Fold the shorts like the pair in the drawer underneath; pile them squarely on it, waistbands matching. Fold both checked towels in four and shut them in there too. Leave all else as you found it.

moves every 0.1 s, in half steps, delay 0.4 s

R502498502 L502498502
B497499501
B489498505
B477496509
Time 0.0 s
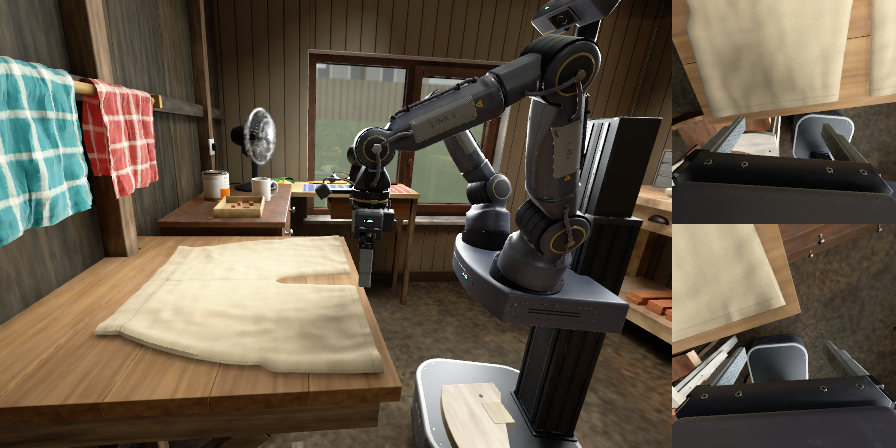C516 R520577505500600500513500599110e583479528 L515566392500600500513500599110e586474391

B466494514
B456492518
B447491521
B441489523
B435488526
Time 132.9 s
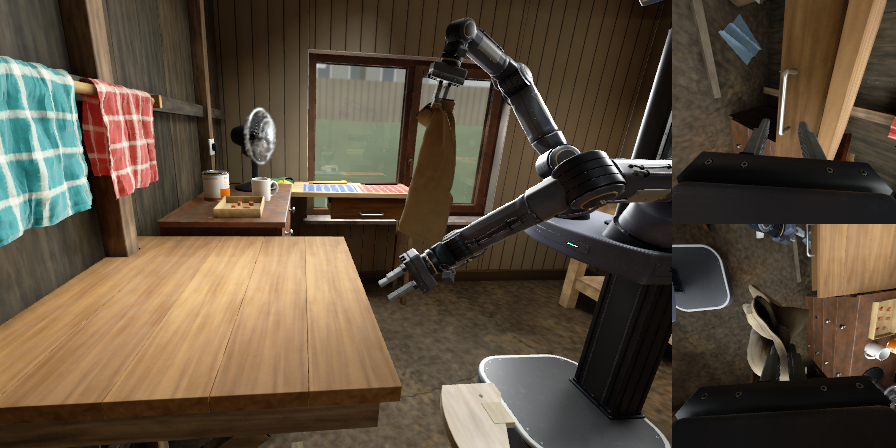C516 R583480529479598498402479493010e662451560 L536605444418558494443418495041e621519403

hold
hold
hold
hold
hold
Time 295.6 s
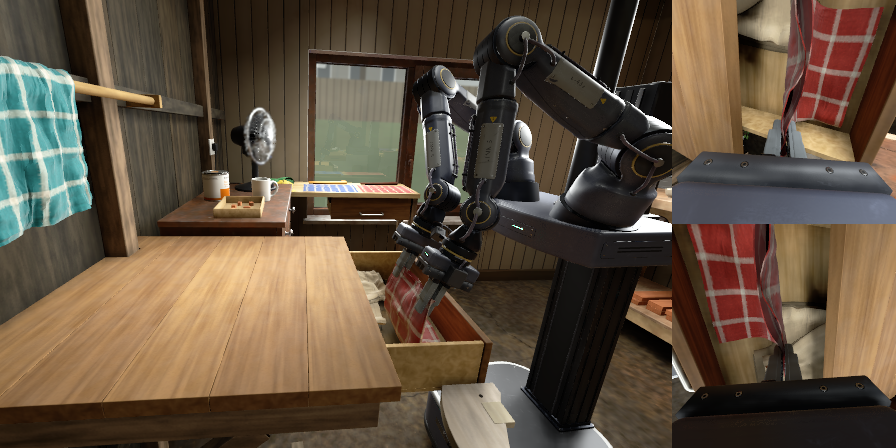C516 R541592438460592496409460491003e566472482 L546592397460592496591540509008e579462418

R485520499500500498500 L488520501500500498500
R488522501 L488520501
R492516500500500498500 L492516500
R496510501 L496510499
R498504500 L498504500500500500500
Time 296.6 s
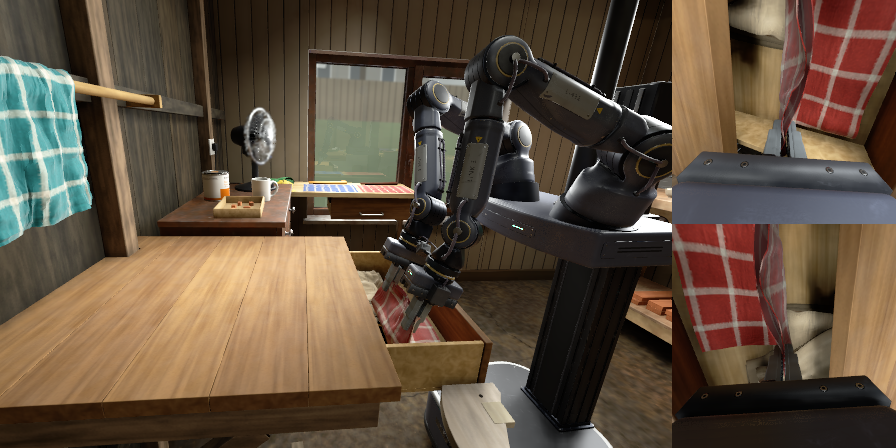C516 R536600438463593496408462491003e563480482 L540600396463593496592538509008e574470414

R506500501 L504500501
R511502502502500500500 L509504502
R517506502 L513506501500500498500
R521508504502500498500e496510501 L517508502
R523510503 L517508502
R521510504500500498500 L517508502
R521510504 L516510501500500498500
R519508502500500498500 L517510502
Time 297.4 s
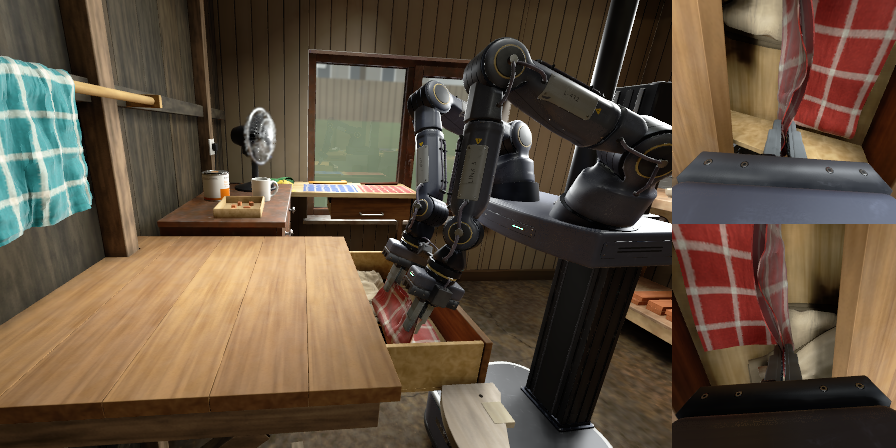C516 R539602438463593497408463491003e563481481 L542602396464593496593537509008e574471416

R521510504 L517510502
R521510504 L519508502502500498500
R521510504502500498500 L519510502
R521510502 L517510502
R521510502 L517510502
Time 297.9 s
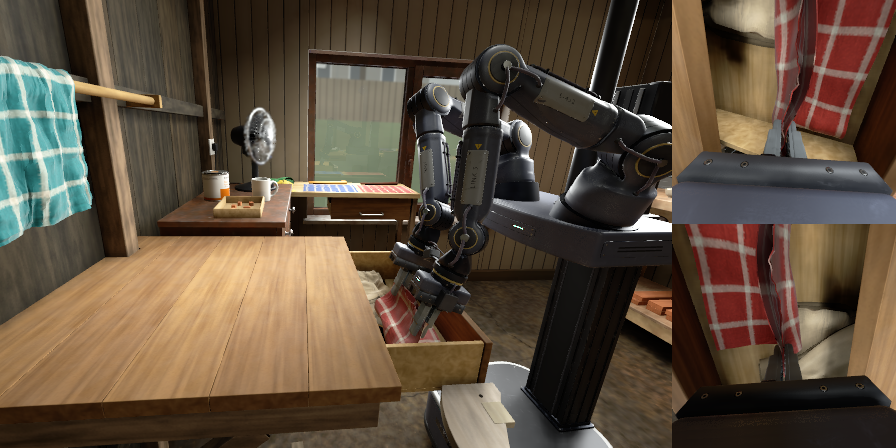C516 R543604438464593497407464491003e563482480 L546604396464593496593536509008e573474418

R521510504 L517510502
R519510504500500498500 L517510502500500498500
R519510502 L517510502
R521512502 L517510502500500498500
R521512504500500498500 L517510502
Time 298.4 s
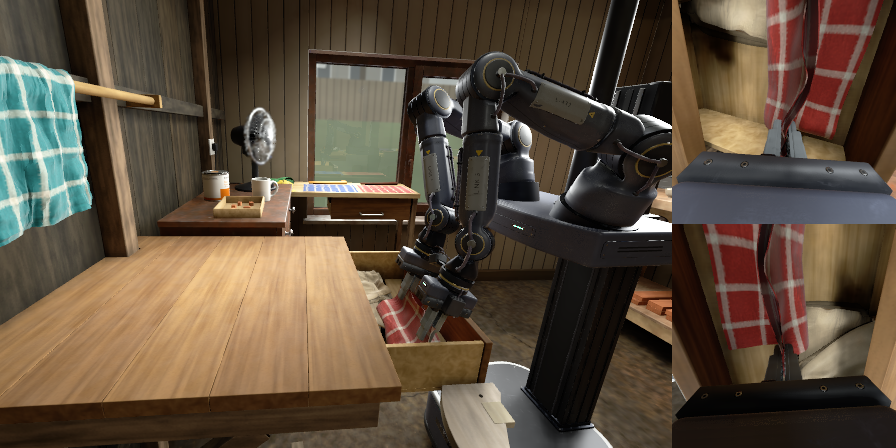C516 R548607439465594497407465491003e563484478 L550607397465594497593535509008e572477420

R521512504 L517510502500500498500
R519512502500500498500 L515510503
R515510501 L513506503
R511506502 L511504502
hold
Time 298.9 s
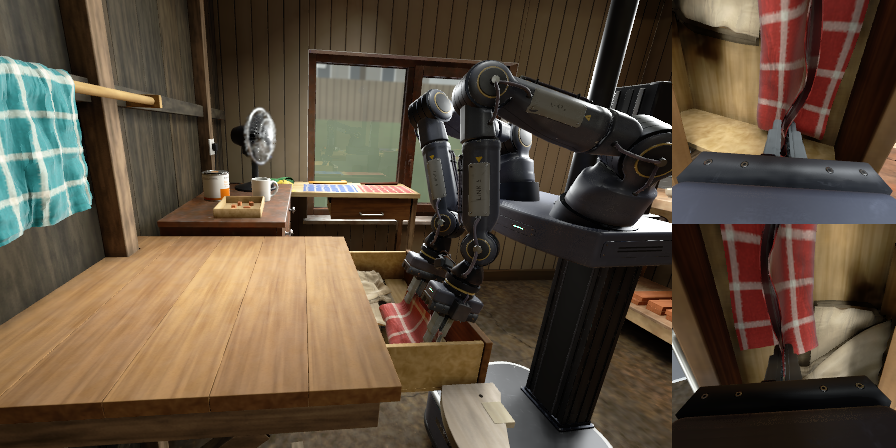C516 R553611440467594497406467491003e563487477 L554611397467594496594533509008e571480421

hold
hold
hold
hold
R500498502
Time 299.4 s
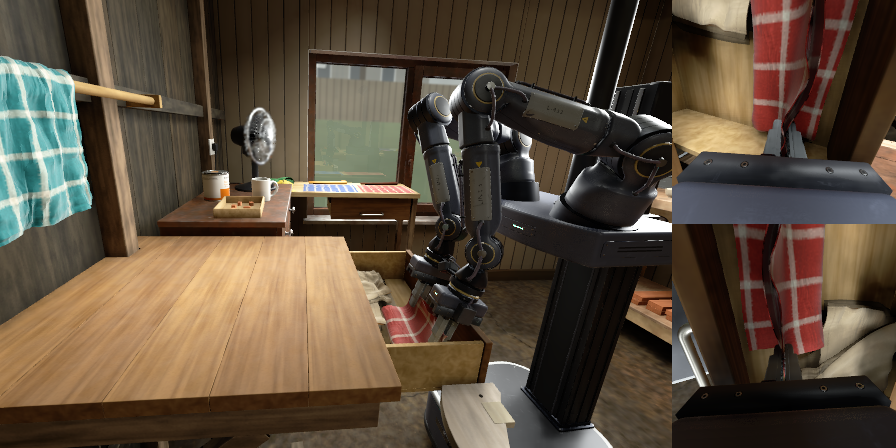C516 R556613440467594497406467491003e563488476 L557612397467594496594533509008e571482422

hold
hold
hold
R502500502500500500521 L502500502500500500516
hold
hold
R500498502 L500498500
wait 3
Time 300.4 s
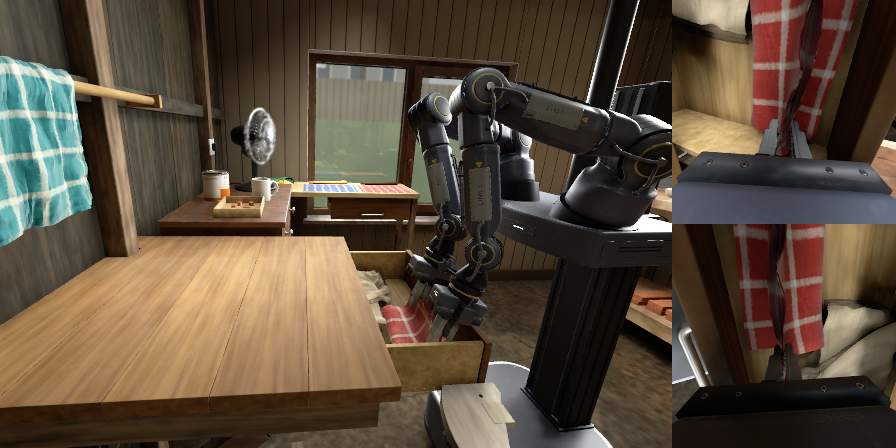C516 R556613440467594497406467491004e563488476 L557612398467595496594533509024e571482422

hold
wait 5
R504490501 L504490501
R508480500 L509480502
R513472501 L513470503
R513466503 L515466503
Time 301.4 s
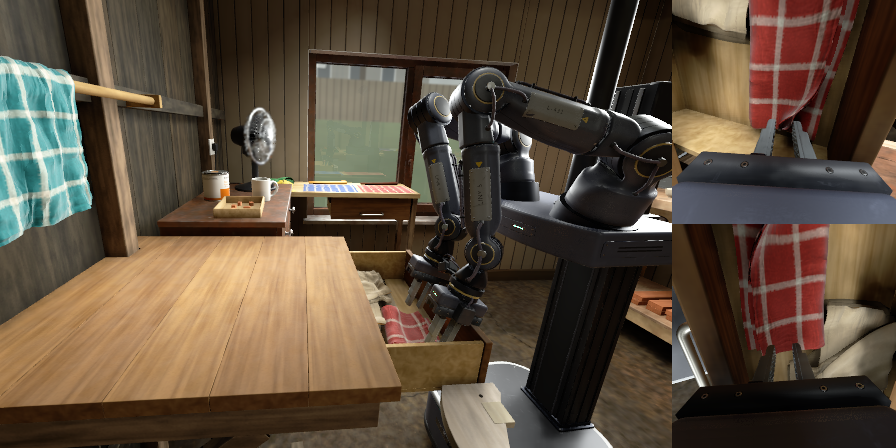C516 R556612440467595497406467491024e563488477 L557612397468595496594533509024e571482422

R513462501 L517464502
R515462501 L519464502
R519466502500500502500 L519464502500500502500
R517466502501500504503 L519464502501500504503
R515464503501498504500 L519464502501500504500
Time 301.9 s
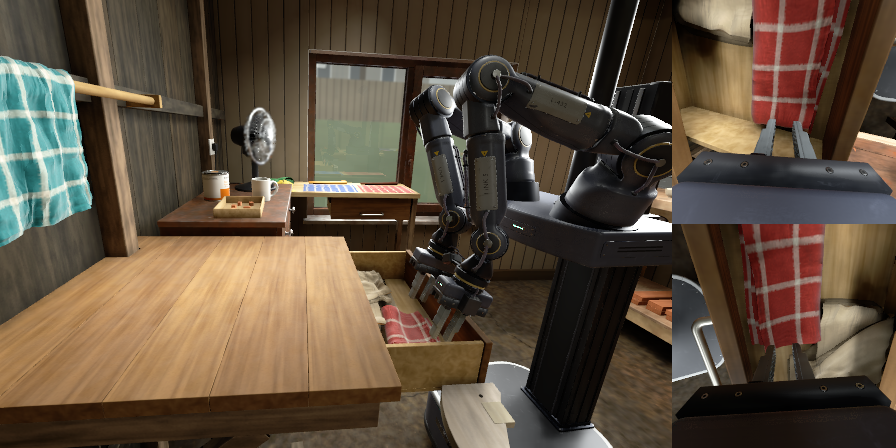C516 R558604440467594497406467491024e564481478 L560604398467594496594533509024e573475423

R511462502499500504506 L515464503499500506506
R504462501497500507500 L509462502500500508500
R500462500500500508503 L504460501500500508503
R498460500500500510500 L502458500498500509500
R498460500500500510500 L500460500498500509500
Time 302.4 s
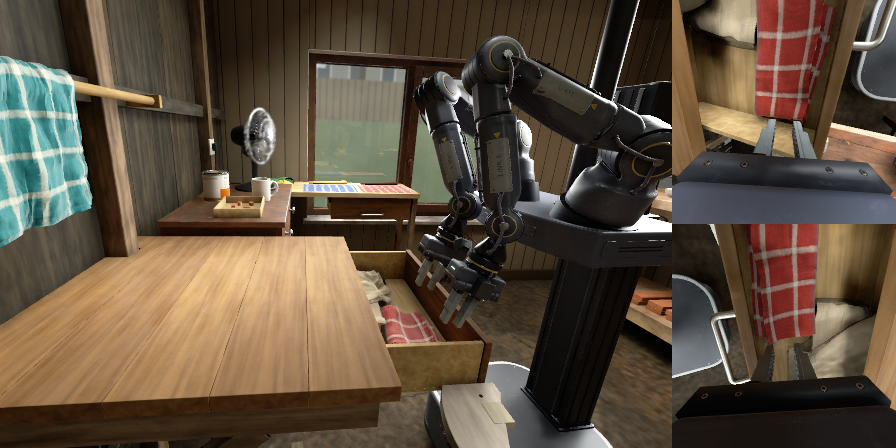C516 R562596440465594497407465491030e567473478 L564596398464593497593536509030e577467424

R498468500500500508500 L500468502499500506500
R496476501 L502478502499500504500
R498488502 L500488500
L500496500500500502500
hold
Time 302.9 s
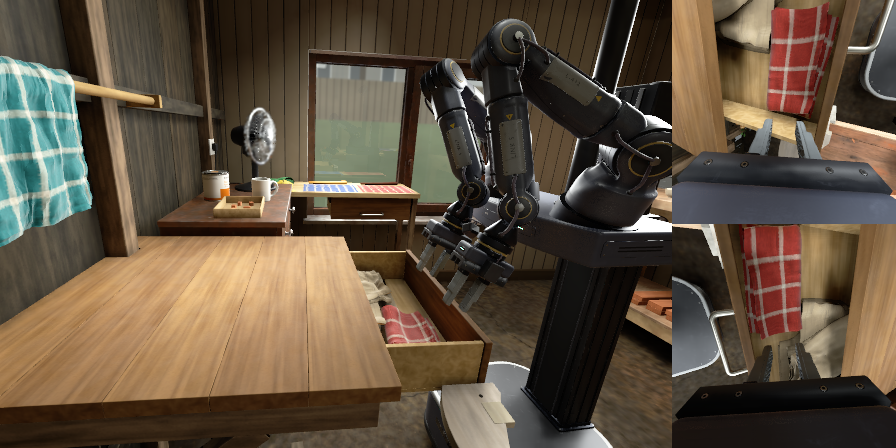C516 R561586440457590496410457491033e570466479 L564586398458591496590542509033e582459426

hold
R491488498498500509503 L491486498500500508503
R479474496498500517505 L478474494499500516505
R468460495499502525500 L465460489499500525500
R458450493499502531508 L456452487499502531508
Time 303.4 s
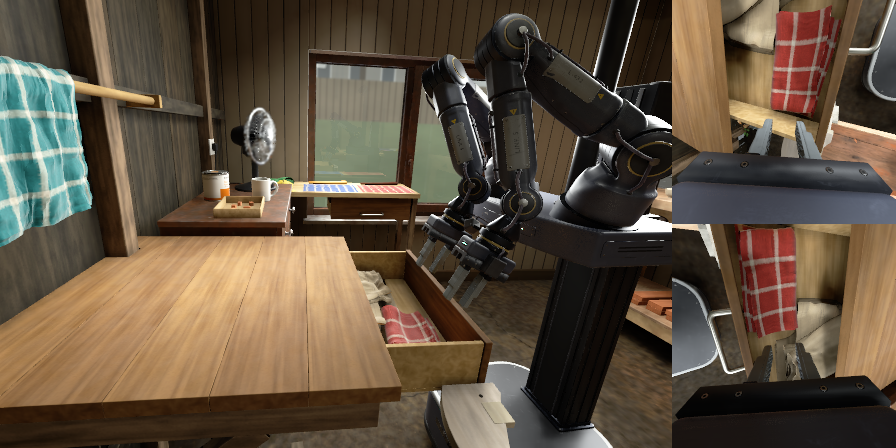C516 R560585440457590496410457491033e571465479 L564585398457590496590544509033e582458426

R453446492497502535500 L452446486497502533500
R454446494497502535500 L452446486497502533500e502500508
R456446493499502535500 L452444486497500535500
R456446493499502535504 L452446486499502535505
R458444493497502535500 L454446485499502535500
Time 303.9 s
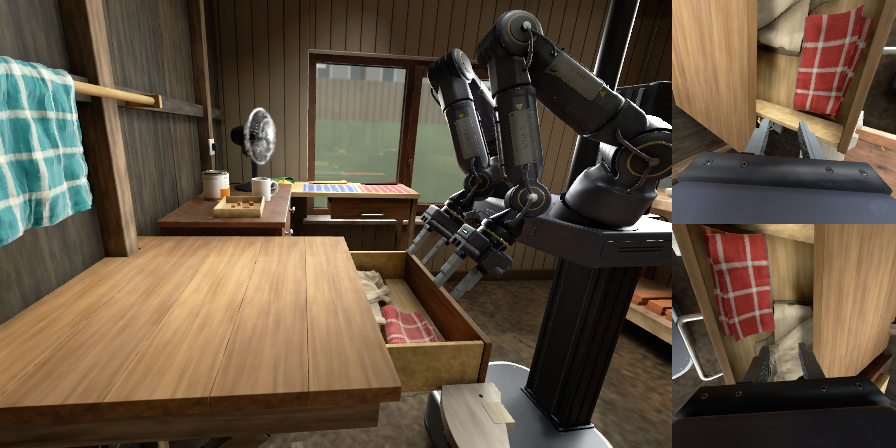C516 R550574439435576495424435493041e575461477 L553573395436576495576565507041e583456426

R457444491497500535503 L454444485497502535500
R458444493499500535500 L454444487497502533500
R458444493499502533500 L454444487497500535505
R460446494499502533500 L456446487499500533500
R460444494497502535505 L456444487499502533500
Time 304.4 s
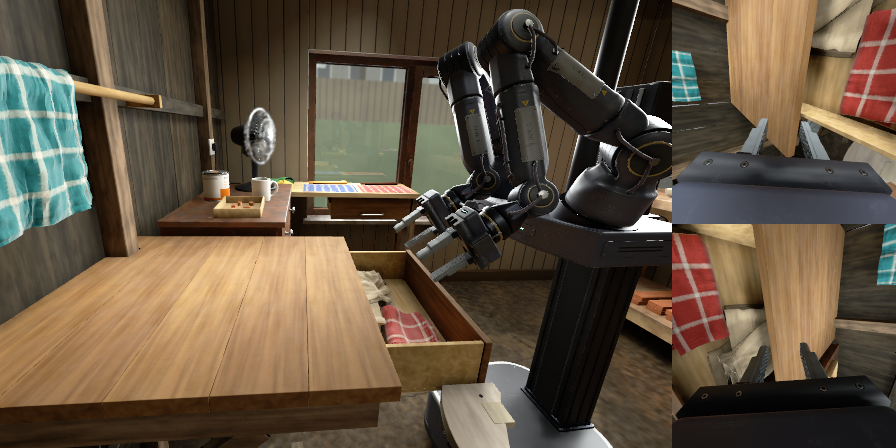C516 R538559436415552495448415495048e579458472 L540559391415553496552585505046e583457425

R460444494497502535500 L456442485497502535500
R459444492497502533500 L458444487497502535504
R460442494499502533500 L458444487499502535500
R462442494499502535505 L459444489499502533503
R462442494497502535500 L459442489497502533500
